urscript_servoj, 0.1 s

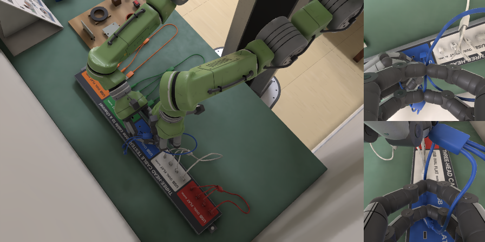R joints 4 11 40 32 87 -93 26, 613 -21 66, 20 83 -52, 97 -23 0, 0, tips 18 -2 145, 18 6 148, -18 6 144, -18 -2 142. L joints -18 17 50 42 139 125 31, 606 12 138, 12 -9 -99, 57 82 0, 0, tips 18 8 131, 18 -5 131, -18 -7 132, -18 7 132. Torso joints 732. Base. Camera 829 185 980, -32 -17 -93, -61 79 6
servoj([0.0659, 0.1890, 0.6926, 0.5566, 1.5264, -1.6248, 0.4546]) # right
rq_move(255) # right
set_thumb([0.018, -0.002, 0.145]) # right
set_index([0.018, 0.006, 0.148]) # right
set_middle([-0.018, 0.006, 0.144]) # right
set_ring([-0.018, -0.002, 0.142]) # right
servoj([-0.3211, 0.3004, 0.8663, 0.7297, 2.4206, 2.1802, 0.5351]) # left
rq_move(255) # left
set_thumb([0.018, 0.008, 0.131]) # left
set_index([0.018, -0.005, 0.131]) # left
set_middle([-0.018, -0.007, 0.132]) # left
set_ring([-0.018, 0.007, 0.132]) # left
set_torso([0.732])
set_base([0.000, 0.000, 0.0000])

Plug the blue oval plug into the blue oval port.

set_thumb([0.019, 0.038, 0.110]) # right
set_index([0.018, -0.051, 0.083]) # right
set_middle([-0.018, -0.043, 0.093]) # right
set_ring([-0.018, 0.043, 0.096]) # right
servoj([-0.3209, 0.2999, 0.8665, 0.7309, 2.4213, 2.1796, 0.5361]) # left
set_thumb([0.018, 0.001, 0.126]) # left
set_index([0.018, 0.006, 0.124]) # left
set_middle([-0.018, 0.004, 0.124]) # left
set_ring([-0.018, -0.005, 0.125]) # left
set_base([0.000, 0.000, -0.0001])
